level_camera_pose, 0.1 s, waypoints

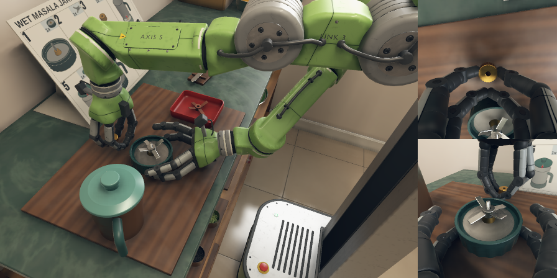R -85 529 468, -97 25 -1, -1 -1 100, 126, tips 19 -73 146, 18 69 147, -18 54 146, -18 -51 146. L -182 527 499, -1 100 0, 50 0 87, 19, tips 18 18 146, 18 -17 146, -18 -4 145, -18 6 145. Base. Camera 568, 5 71 70, 100 -7 0
R479632367403525499499499600126t500500500i500500500m500500500r500500500 L454632375499600500550500587019t500500500i500500500m500500500r500500500 B500500500

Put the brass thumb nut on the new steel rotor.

R480634368404526499499500600126m500453492r500543492 L468625371500600500524500597005t500484493i500523489m500522487r500478487
